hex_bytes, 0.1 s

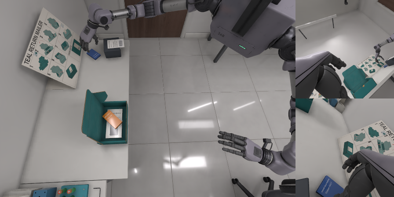R -348 768 714, -11 99 9, -62 0 -79, 64, tips 15 7 124, 24 87 125, 5 86 126, -14 87 122, -36 86 110. L 357 654 96, -76 58 31, 54 82 -21, 96, tips 15 12 123, 25 -101 126, 5 -106 125, -16 -106 121, -40 -101 104. Base. Camera 1667, 3 91 40, 100 -3 0

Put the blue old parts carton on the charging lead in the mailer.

7E27F28CB800800800549800800800800800800800800800800800800800800800800800800800800800000800800800800800800800800800800800800800800800800800800
